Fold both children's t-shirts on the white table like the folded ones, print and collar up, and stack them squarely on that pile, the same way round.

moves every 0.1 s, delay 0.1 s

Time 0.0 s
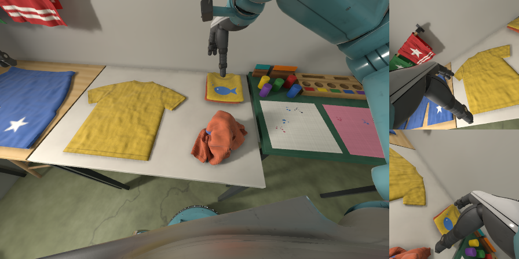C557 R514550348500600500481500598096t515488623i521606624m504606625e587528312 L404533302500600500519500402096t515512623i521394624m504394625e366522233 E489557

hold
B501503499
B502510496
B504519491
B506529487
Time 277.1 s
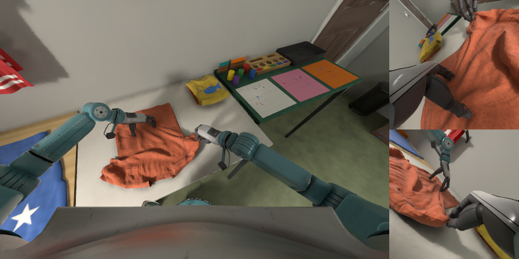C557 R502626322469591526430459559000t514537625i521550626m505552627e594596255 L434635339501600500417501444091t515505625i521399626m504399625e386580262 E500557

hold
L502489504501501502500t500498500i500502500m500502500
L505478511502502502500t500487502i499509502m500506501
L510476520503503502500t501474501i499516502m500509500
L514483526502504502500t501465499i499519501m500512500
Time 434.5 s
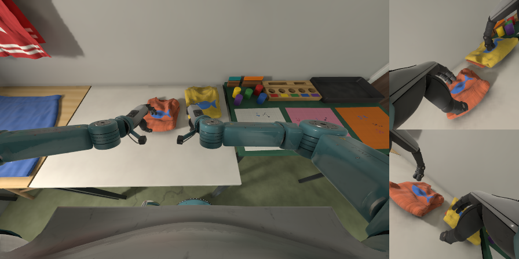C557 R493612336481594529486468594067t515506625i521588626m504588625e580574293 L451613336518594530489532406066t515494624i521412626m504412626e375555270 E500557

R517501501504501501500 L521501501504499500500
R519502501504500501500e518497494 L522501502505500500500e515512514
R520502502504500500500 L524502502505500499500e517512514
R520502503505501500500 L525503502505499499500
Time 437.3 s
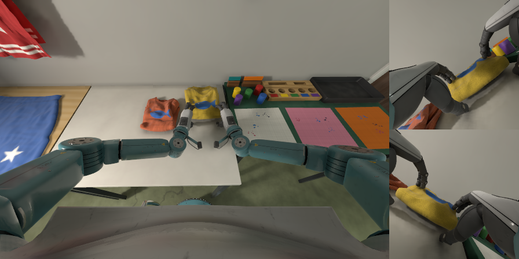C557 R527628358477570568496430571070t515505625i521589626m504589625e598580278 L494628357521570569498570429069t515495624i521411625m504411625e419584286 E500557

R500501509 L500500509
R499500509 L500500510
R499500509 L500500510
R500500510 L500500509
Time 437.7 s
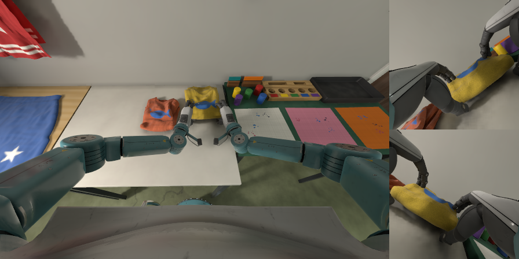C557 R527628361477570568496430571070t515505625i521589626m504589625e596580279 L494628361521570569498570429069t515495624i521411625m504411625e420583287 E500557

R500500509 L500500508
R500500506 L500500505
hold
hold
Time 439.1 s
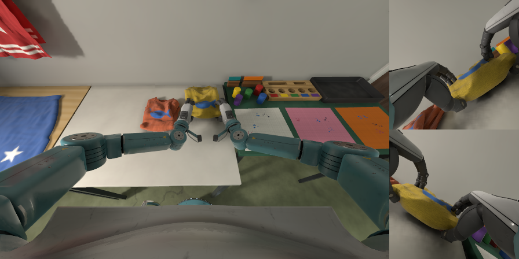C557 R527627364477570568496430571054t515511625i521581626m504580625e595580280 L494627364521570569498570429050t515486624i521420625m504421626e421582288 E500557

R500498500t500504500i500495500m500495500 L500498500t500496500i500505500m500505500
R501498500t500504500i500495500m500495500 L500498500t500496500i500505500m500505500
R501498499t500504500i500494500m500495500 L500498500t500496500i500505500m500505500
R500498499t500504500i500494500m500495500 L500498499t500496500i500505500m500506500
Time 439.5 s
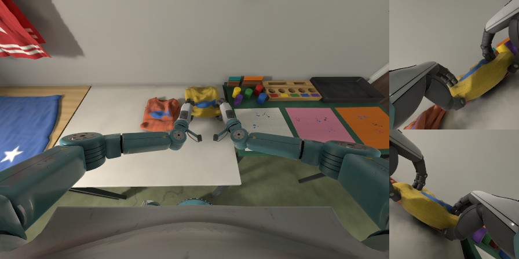C557 R527626364477570568496430571044t515516625i521575626m504573625e595579280 L494626364521570568498570429040t515482624i521427625m504427626e420582288 E500557

R499498500t500505500i500494500m500495500 L500498499t500496500i500505500m500506500
R500498500t500505500i500494500m500495500 L500498500t500496500i500505500m500506500
R500498499t500505500i500494500m500495500e501496503 L500498500t500496500i500505500m500506500
R500498499t500505500i500494500m500495500e501496503 L500498499t500496500i500505500m500506500
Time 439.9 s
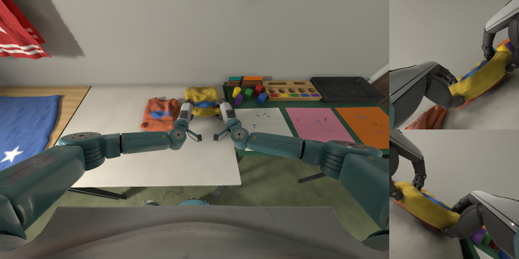C557 R527625364477570568496430571032t515521625i521568626m504567625e596579280 L494625363521570568498570429029t515478624i521433626m504434626e420582288 E500557

R500497500t500505500i500494500m500495500 L500498499t500496500i500506500m500506500
Rt500506500i500494500m500495500 L500498500t500496500i500506500m500506500
R500498500t500506500i500494500m500495500 L500498500t500495500i500506500m500506500
R500498499t499506500i500493500m500495500 L500498500t500495500i500506500m500506500
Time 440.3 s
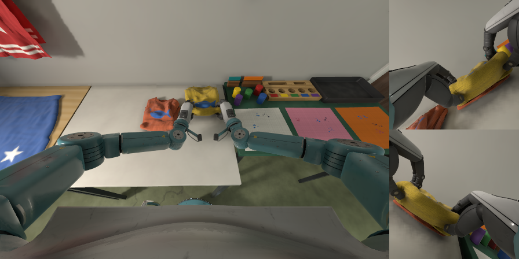C557 R527624364477570568496430571020t516526625i521561626m504562626e596578281 L494624363521570568498570429018t515473624i521439626m504441626e420582288 E500557

R500498499t499506500i500493500m500494500 L500498500t500495500i500506500m500506500
R500498499t499506499i500493499m500494499 L500498499t500495500i500506500m500506500
R500498500t500507500i500492499m500494500 L500498499t500495500i500507499m500506499
R500498500t500507499i500492498m500494499 Lt500494500i500507499m500507499
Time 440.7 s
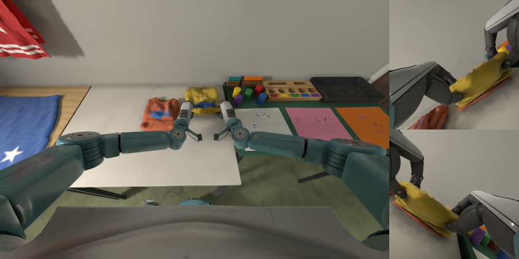C557 R527623364477570568496430571008t515532625i521554626m504555625e597577281 L494623363521570569498570429008t515469625i521445626m504447626e419582288 E500557

Rt500507500m500495500 L500499500t500493500i500507499
Rt500503499i500496499m500494499 Lt501490497i499506498m500504498
Ri500497499m500494499 Lt502475492i498515494m501509495
Rt501518494i499489496m500494497 Lt504464484i497523489m502514492
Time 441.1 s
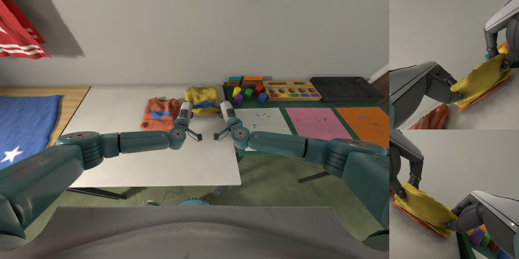C557 R527623364477570568496430571006t515531626i521552626m504552626e597577281 L494623363521570568498570429005t515469625i521448626m503450627e419581288 E500557

Rt503531489i498481492m501492495 Lt505462483i497525488m502515492
Rt504541482i497477488m501489493
Li497524488
Lt505461482
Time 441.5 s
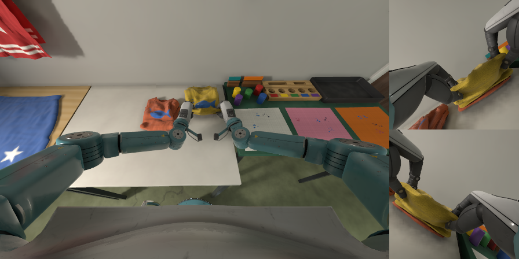C557 R527623364477570568496430571002t515533625i521551626m502550625e597577281 L494623363521570569498570429003t514468625i522451625m503450627e419581288 E500557

Rt504539482i497475488
R500499501 L500499500
R500495504 L500496504e499495505
R500491508i497475487m503488494 L499491508i497524487
R500489510 L499489511
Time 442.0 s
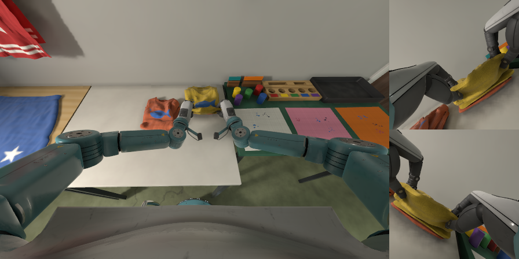C557 R527621365477570568496430571002t515533625i521551626m502550625e597577281 L494621364521570568498570429003t514468625i521451625m503450627e419580289 E500557

R500487512 L500488512
R500486513 L500486513t505461482
R500485514 L500485514499500500500
R499485515 L499485515
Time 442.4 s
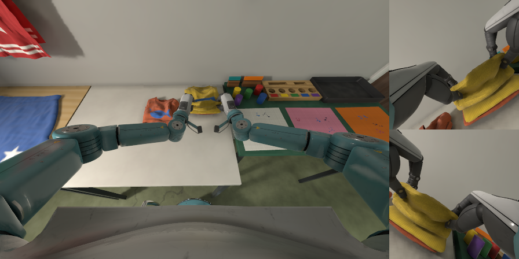C557 R527616370477570568496430571002t516533626i521551626m509551626e597574284 L494616369521570568498570429002t514468625i521450626m503450627e419578291 E500557

R499484516 L499484517
R500483517e497488510 L500483517501500499500e503489508
R500482517501500500500 L500482518e504488508
R499482518 L500482518501499500500e504489508
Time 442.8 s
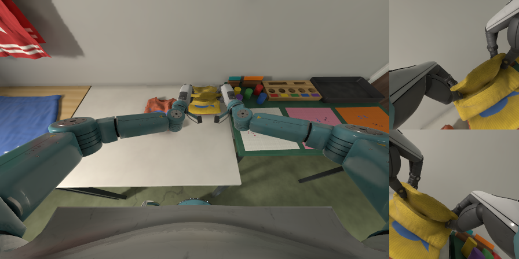C557 R526609377477570568496430571002t516533626i521551626m509551626e596571287 L494609376521570568499570429002t514467625i521450626m503450627e419574294 E500557

R499482519501500500500 L499482519e504490508
R500481520 L499481520501500500500e504489507
R500480520501501500500 L500481520e505489507
R499480520 L500480520502500500500e506489507
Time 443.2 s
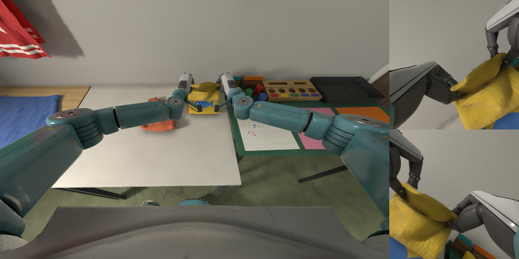C557 R526601385477569569496429570002t516533626i521551626m509551626e594566291 L493601385521569569499571430002t514467625i521450626m503450627e421569298 E500557

R499481520502500500500 L499481520e506489507
R500480520503500501500 L499480520502500499500e506489507
R500481519503500501500 L499480519503500499500
R500480519503500501500 L499480518503499499500
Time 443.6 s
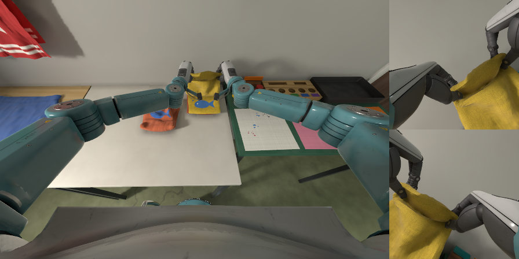C557 R526592394477567571497427568002t516533626i521551626m509551626e591562295 L493592393521567571500573432002t514467625i521450626m503450627e424564301 E500557

R499480518503501501500 L499480518503499500500
R499481517503501500500 L500481518504499500500
R499482517503500500500 L499483518504500499500
R500484517503500501500 L499484517503500499500
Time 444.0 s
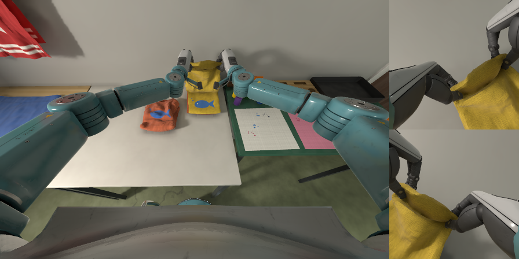C557 R525584402477564574498424565002t516534625i521551626m509551626e587560298 L493584402521563575501576435002t514467625i521450626m503450627e427560303 E500557

R500485517503501501500 L499485517503499500500
R499487517504501500500e487494507 L500487516503499500500
R499488516504501500500 L500489516503500499500
R500490515503500501500 L499490515503500499500
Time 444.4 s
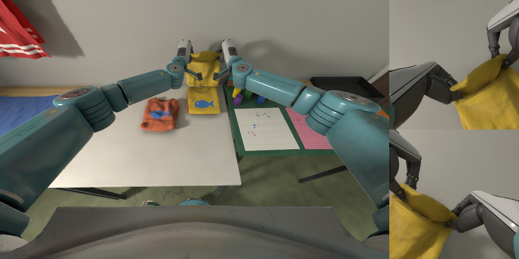C557 R525578410477560577499421561002t516534625i521551626m509551626e582557301 L492578409521560577502579438002t514467625i521450626m503450627e432558304 E500557

R499491514503500501500 L499491515504499500500i497525487
R500492514503501500500 L500491514503499500500
R499494512503501500500 L500493512502500499500
R500496507 L499496507502500499500
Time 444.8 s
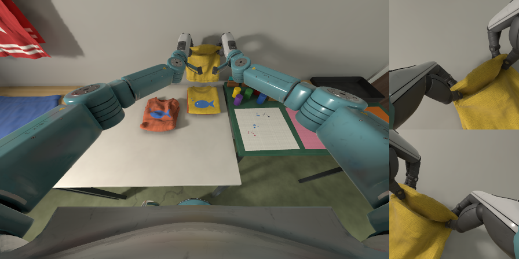C557 R525574416477556579500418558002t516534625i521551626m509551626e576557303 L492574415521557580503581442002t514467625i521449626m503450627e439556305 E500557

hold
R500500500
hold
hold
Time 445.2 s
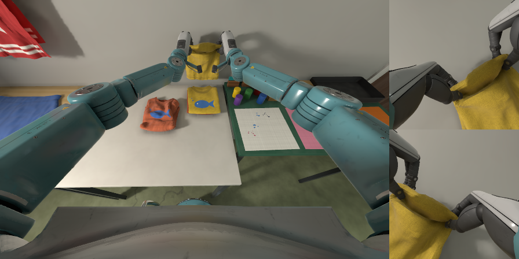C557 R525573417478555580501418557002t516534625i521551626m509551626e574557304 L492573417521555581503582443002t514467625i521449626m503450627e442555305 E500557

hold
hold
hold
hold
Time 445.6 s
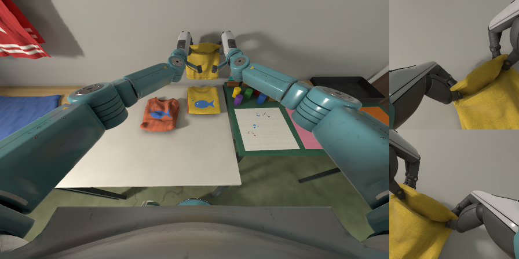C557 R525573417478555580501418557002t516534625i521551626m509551626e573557304 L492573416521555581503582443002t514467625i521449626m503450627e442555305 E500557

hold
hold
hold
hold
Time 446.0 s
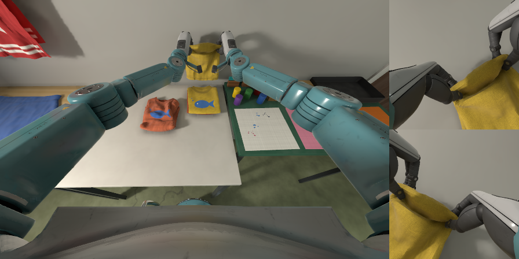C557 R525573417478555580501418557002t516534625i521551626m509551626e573557304 L492573416521555581503582443002t514467625i521449626m503450627e442555305 E500557

hold
hold
hold
hold
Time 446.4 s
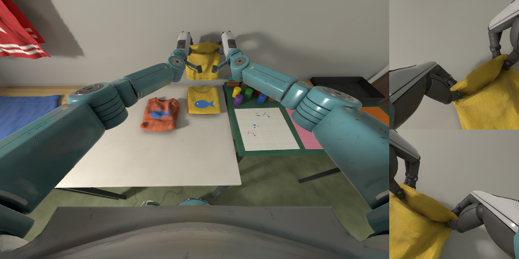C557 R525573417478555580501418557002t516534625i521551626m509551626e574557304 L492573416521555581503582443002t514467625i521449626m503450627e442555305 E500557

hold
hold
hold
R500504501 L500504500
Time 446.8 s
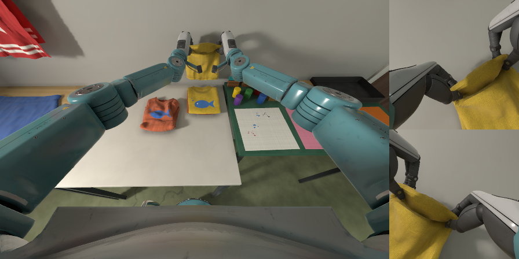C557 R525573417478555580501418557002t516534625i521551626m509551626e574557304 L492573416521555581503582443002t514467625i521449626m503450627e442555305 E500557

R500509501499499500500 L501509501499500501500
R500512501 L501512502
R500512502 L500511501
R499512501 L500512500
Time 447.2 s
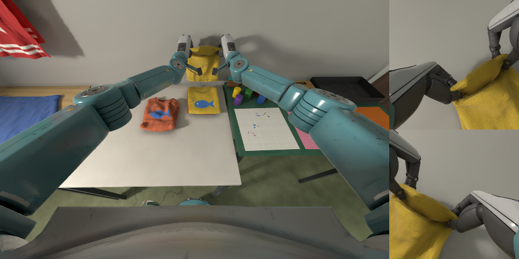C557 R525577417477556579500418558002t516534625i521551626m509551626e572558303 L492577417520556580502581442002t514467625i521449626m503450627e444556305 E500557

R499512500499500500500 L500512501499500500500
R501511500 L501511500
R501510499499500500500 L501510499499500501500
R500509495498499500500 L500509494498501501500
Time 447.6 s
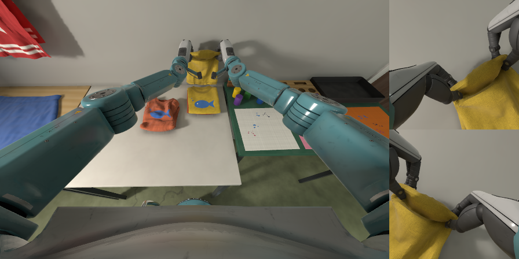C557 R525582418477557579500419559002t516534625i521551626m509551626e569561303 L492582417520557579502581441002t514467625i521449626m503450627e447558304 E500557

R499508490498499500500 L500508490498501500500e482503501
R500508485498500500500 L499507486498500500500
R501508483497500500500 L500508483497500500500
R501509483496499499500e519498496 L500509483496501501500
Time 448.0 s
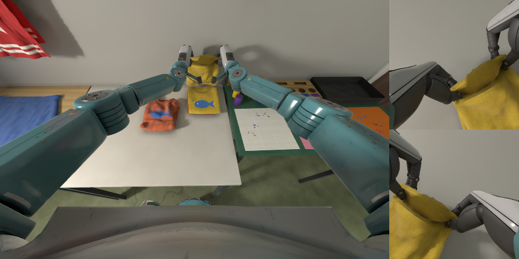C557 R525586413476560577500421561002t516534625i521551626m509551626e573563301 L492586412521560577501579439002t514467625i521449626m503450627e442559304 E500557

R500510484496499499500 L500509485496501501500
R500510486496499499500 L500510486495501501500
R500511486495499499500 L500511486495500501500
R500511486495499499500 L500511486495501501500
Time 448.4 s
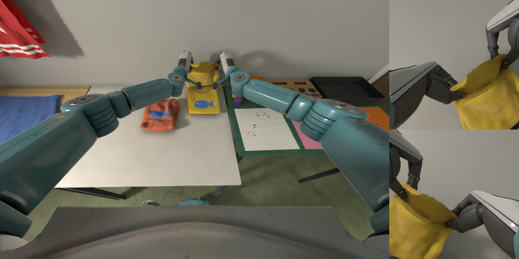C557 R525590406476565573498425566002t516534625i521551626m509551626e580562300 L493590405521565573500575433002t514467625i521449626m503450627e434562303 E500557

R500511486495499499500 L500512485495501501500
R500512486494499499500 L500512486495501501500
R500512486494499499500 L501512486494501500500
R501513486494499499500 L500513487494501501500
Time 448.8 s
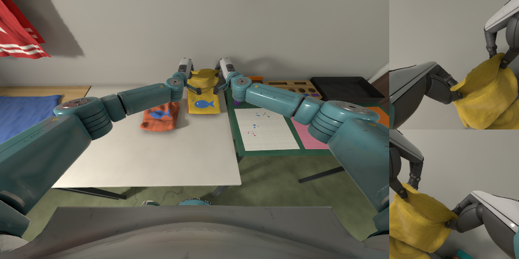C557 R525596400476571567496431572002t516533626i521551626m509551626e585562298 L493596399521571568498570428002t514467625i521450626m503450627e429563302 E500557

R500513487494499499500 L500513487494501501500
R500513488495499499500 L500513487495501501500e494499499
R500512489495499499500 L500513488495500501500
R500508492 L500508493
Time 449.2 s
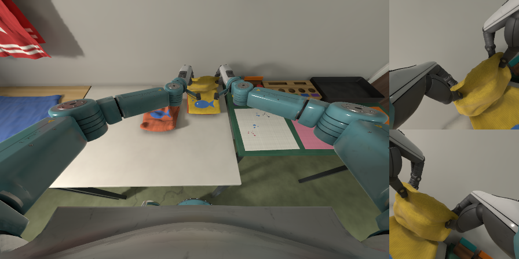C557 R525602394477576561494437577002t516533626i521551626m509551626e588562297 L493602393520576561496563423002t514467625i521450626m503450627e426564301 E500557

hold
hold
hold
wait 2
R500506495498500499500 L501505495497501500500
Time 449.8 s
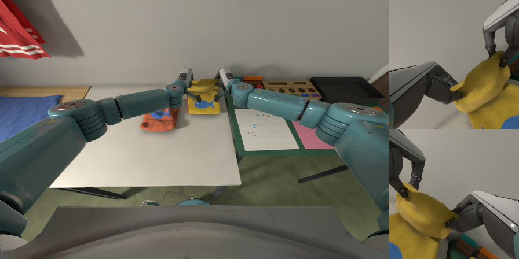C557 R525603392477577559494438578002t516533626i521551626m509551626e589562296 L493603392520577560496562422002t514467625i521450626m503450627e425564301 E500557

R501511491495500498500e503496501 L501510491495502500500
R501513488495500499500e504496500 L500513489495501501500
R500512489495500499500 L500513489495501501500
R500512489495499499500 L500512488495501501500
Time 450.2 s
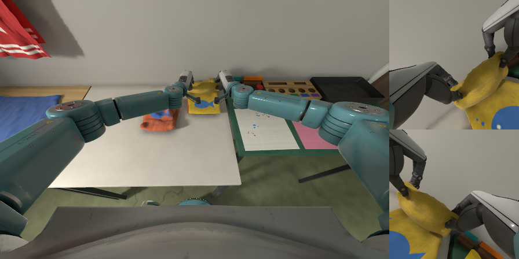C557 R526607389478580555493442581002t516533626i521551626m508550626e590561296 L493607389521581556495558418002t514467625i521450626m503450627e424565300 E500557

R500512489495499499500t504540481 L500512488495501501500
R500512489495499499500 L500512489496500501500
R500511489496500499500 L500511490496500500500
R500510490496500499500 L500510490496501500500
